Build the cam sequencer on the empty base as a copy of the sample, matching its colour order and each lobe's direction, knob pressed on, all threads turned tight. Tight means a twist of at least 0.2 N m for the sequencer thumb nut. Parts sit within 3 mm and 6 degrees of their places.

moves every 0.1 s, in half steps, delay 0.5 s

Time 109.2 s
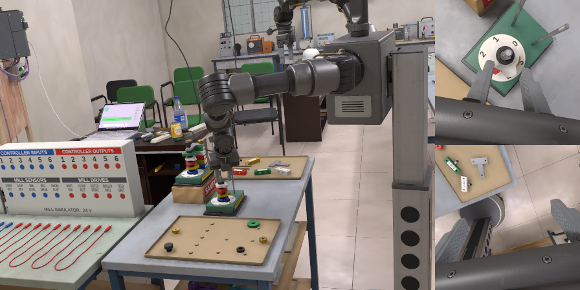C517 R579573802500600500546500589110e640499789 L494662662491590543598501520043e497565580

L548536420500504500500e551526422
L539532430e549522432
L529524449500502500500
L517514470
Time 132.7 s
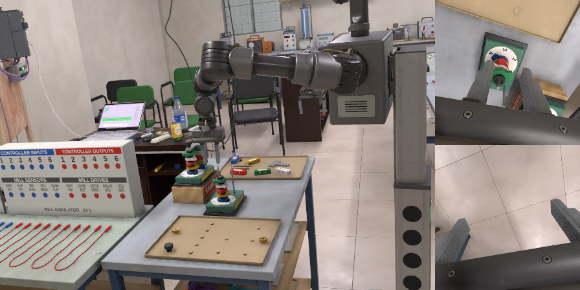C517 R608651854499600500408500538110e650562815 L484638648500600500402500522036e501542595

L501500498500498500500 B500500576
B500500579
B500500580
B500500580
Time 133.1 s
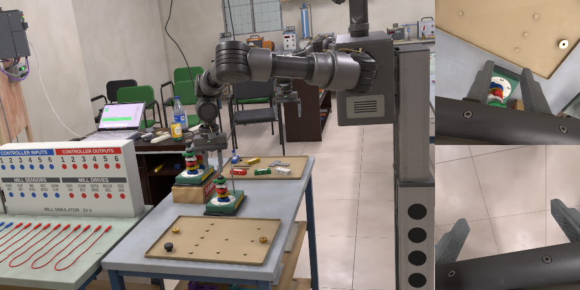C517 R571651845500600500402500519110e619562815 L487639619500600500400500504036e515542571

B500500578
B500500576
B500500571
B500500568
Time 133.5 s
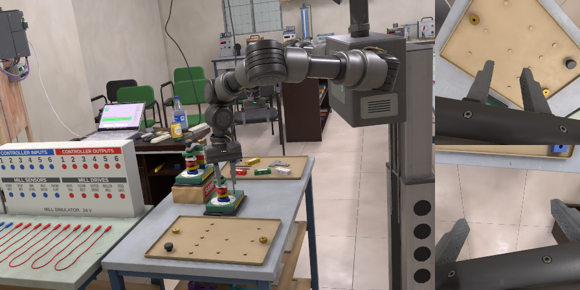C517 R527651824500600500400500495110e581562807 L500639585500600500402500479036e538542545

B500500561
B500500555
B500500547
R501500503 L499500502 B500500538
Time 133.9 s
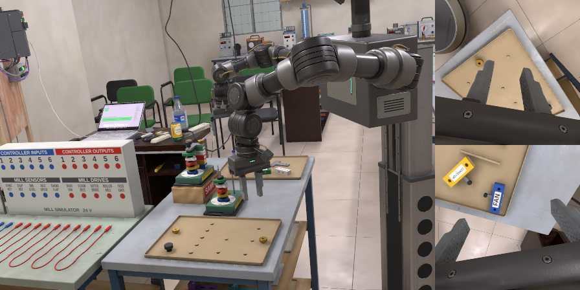C517 R490651795500600500404500473110e547562791 L519639556500600500410500457036e565542526

B500500529
B500500520
R503500503 L499498502 B500500510
R503500503 L497498503500502500500
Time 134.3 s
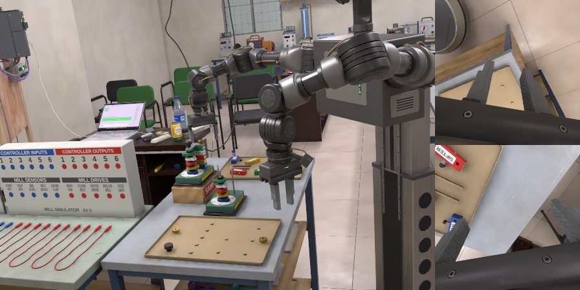C517 R470651771500600500409500458110e529562778 L536639539500600500417500444036e583542517

hold
R499500502
R500500500500502500500
hold
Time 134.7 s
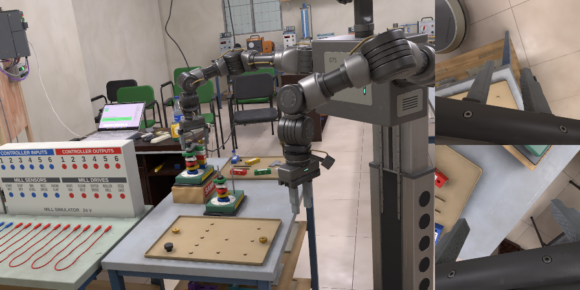C517 R462651758500600500413500451110e518562767 L545639532500600500422500437036e597542513

L503500499
hold
hold
R503502503500498500500
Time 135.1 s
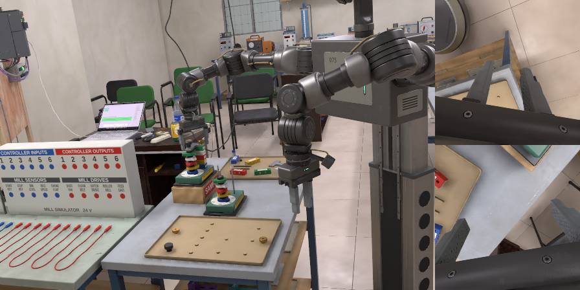C517 R462651758500600500413500451110e518562767 L545638532500600500422500438036e596542514

R518512523496490498500
R537524546493480495494
R554534567490470493500
R562538577488466493491
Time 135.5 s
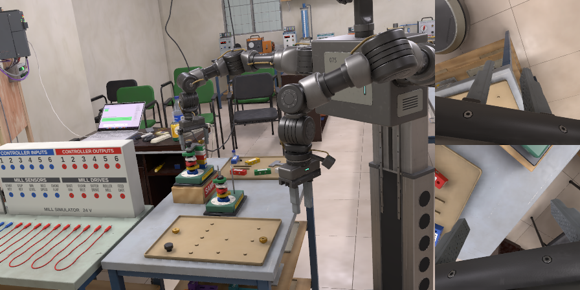C517 R462651758500600500412500452110e518562767 L545638532500600500422500438036e597542513

R565540582491464492500
R563540580491464490497
R565540581491464490500
R565540582492464488496
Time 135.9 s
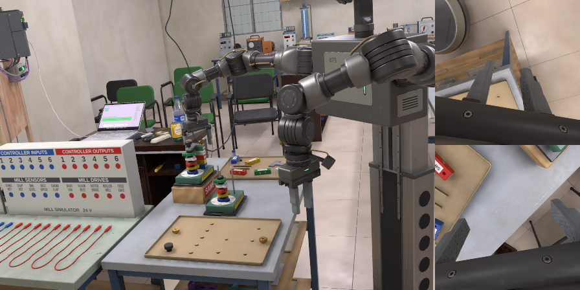C517 R469656767503600496420500440105e523564772 L545639532500600500422500438036e597542513

R564540584492464488500
R564538584494464489497
R563536580496464489500e487550484
R558532573496466489500
